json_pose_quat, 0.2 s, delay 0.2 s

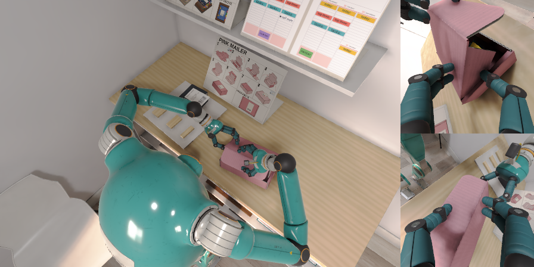R 358 -93 168, 0 70 -71, 59 58 56, 55, tips 0 -37 145, 12 35 147, -12 35 146. L 410 12 109, 14 -76 -64, -62 44 -65, 48, tips 0 32 145, 12 -32 147, -12 -33 147. Base. Camera -91 -382 1190, 35 42 -84, 66 -74 -9
{"right": {"position": [0.358, -0.093, 0.168], "rotation": [0.120, -0.288, -0.879, -0.360], "gripper": 0.055, "thumb": [0.000, -0.037, 0.145], "index": [0.012, 0.035, 0.147], "middle": [-0.012, 0.035, 0.146]}, "left": {"position": [0.410, 0.012, 0.109], "rotation": [0.080, 0.325, -0.844, 0.419], "gripper": 0.048, "thumb": [0.000, 0.032, 0.145], "index": [0.012, -0.032, 0.147], "middle": [-0.012, -0.033, 0.147]}, "base": [0.000, 0.000, 0.000]}

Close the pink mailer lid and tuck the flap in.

{"right": {"position": [0.385, -0.091, 0.140], "rotation": [0.146, -0.344, -0.858, -0.352], "index": [0.012, 0.036, 0.146]}, "left": {"position": [0.409, 0.013, 0.098], "rotation": [0.080, 0.326, -0.845, 0.415], "gripper": 0.068, "thumb": [0.000, 0.053, 0.146], "index": [0.012, -0.032, 0.146]}}
